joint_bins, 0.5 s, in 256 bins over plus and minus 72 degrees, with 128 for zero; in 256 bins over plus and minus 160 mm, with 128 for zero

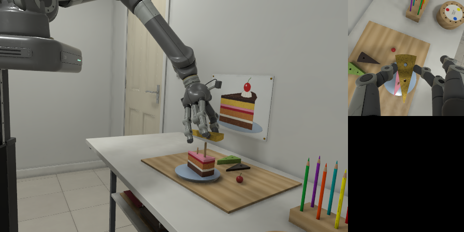R joints -63 61 -47 111 38 19 122, 607 115 188, 36 -33 -87, -64 -76 3, 37, tips 0 -33 176, 30 95 176, 0 28 178, -30 94 176. Torso joints 940. Base. Camera 403 -747 365, 8 99 -15, 100 -8 6

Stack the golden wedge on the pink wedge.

115 145 113 116 123 163 155 37 128 128 128 128 128 128 128 128 128 128 128 128 128 128 128 128
